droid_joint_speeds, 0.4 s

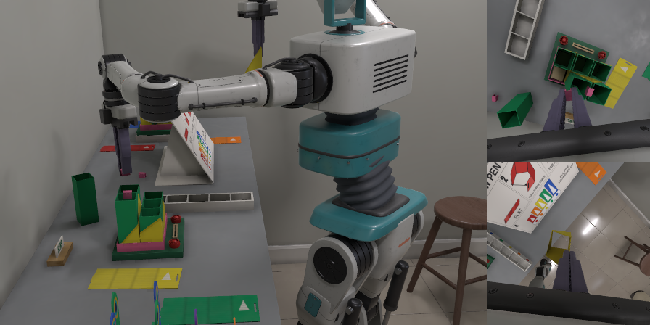R joints 125 27 -109 68 -60 101 51, 525 -199 399, -1 0 -100, -23 -97 0, 0. L joints 90 70 -86 93 -90 99 -84, 437 437 198, -8 4 -100, -96 28 9, 13. Torso joints 389. Base. Camera -750 1294 719, 63 -70 -34, -75 -67 -2

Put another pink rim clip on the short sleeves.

[0.00, 0.00, 0.00, 0.00, 0.00, 0.00, 0.00, 1.00, -0.11, 0.32, 0.05, 0.72, -0.01, -0.24, -0.61, 0.92, 0.000, 0.000, 0.000, 0.000]
